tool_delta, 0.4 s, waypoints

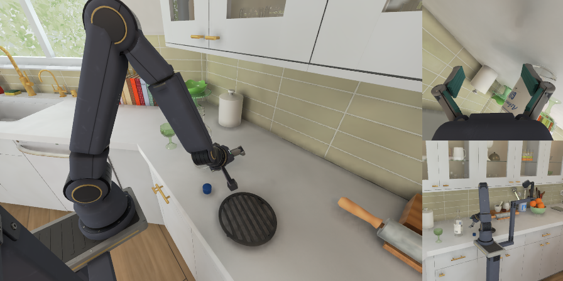R 71 415 490, 39 64 66, -80 59 -10, 96. Camera 512, 0 56 83, 100 0 0

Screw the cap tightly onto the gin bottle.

R517500497490544485500
